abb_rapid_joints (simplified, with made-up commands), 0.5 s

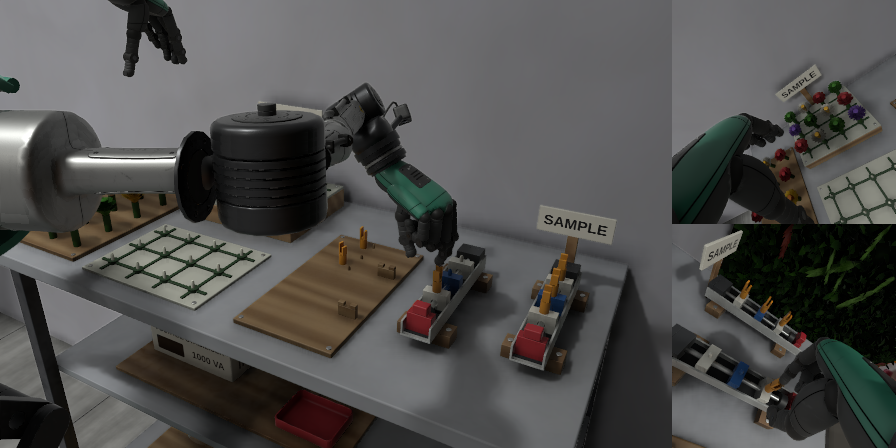R joints 108 76 -106 94 57 -99 114, 473 -533 111, 1 -2 -100, -11 -99 2, 17, tips 15 24 124, 15 69 126, 7 44 74, -10 40 66, -22 39 60. L joints 118 15 -78 92 74 -98 75, 494 -54 336, 0 0 -100, -100 0 0, 96, tips 15 12 123, 21 -106 124, 4 -106 125, -13 -107 122, -28 -104 102. Torso joints 231. Base. Camera -249 -764 514, 80 41 -43, 46 -89 -1
T_ROB_R: MoveAbsJ [108.2,75.8,-105.8,94.2,57.2,-99.4,113.7], v10, fine, tool0;
T_ROB_R: g_MoveTo 16.8;
T_ROB_R: Set_thumb [15.3,24.5,124.1];
T_ROB_R: Set_index [14.6,68.6,125.6];
T_ROB_R: Set_middle [6.6,43.9,74.1];
T_ROB_R: Set_ring [-9.8,40.2,66.3];
T_ROB_R: Set_little [-21.6,38.9,59.7];
T_ROB_L: MoveAbsJ [118.2,14.7,-78.3,92.1,73.9,-97.6,74.7], v10, fine, tool0;
T_ROB_L: g_MoveTo 96.0;
T_ROB_L: Set_thumb [15.1,12.0,123.1];
T_ROB_L: Set_index [21.1,-105.7,124.2];
T_ROB_L: Set_middle [4.0,-106.2,125.3];
T_ROB_L: Set_ring [-12.5,-106.9,121.6];
T_ROB_L: Set_little [-28.1,-104.4,102.2];
Set_torso [231.2];
Set_base [0.0,0.0,0.0];

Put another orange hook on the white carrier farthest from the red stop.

T_ROB_R: MoveAbsJ [111.9,75.9,-107.7,97.4,57.5,-97.1,107.0], v60, fine, tool0;
T_ROB_R: g_MoveTo 16.7;
T_ROB_R: Set_thumb [15.5,24.6,124.1];
T_ROB_R: Set_index [14.8,68.6,125.5];
T_ROB_R: Set_middle [6.5,44.1,73.7];
T_ROB_R: Set_ring [-9.8,40.4,66.3];
T_ROB_R: Set_little [-21.2,39.4,59.3];
T_ROB_L: MoveAbsJ [118.0,14.7,-78.4,92.1,73.8,-97.5,74.7], v10, fine, tool0;
Set_torso [232.4];
Set_base [0.1,0.1,0.0];
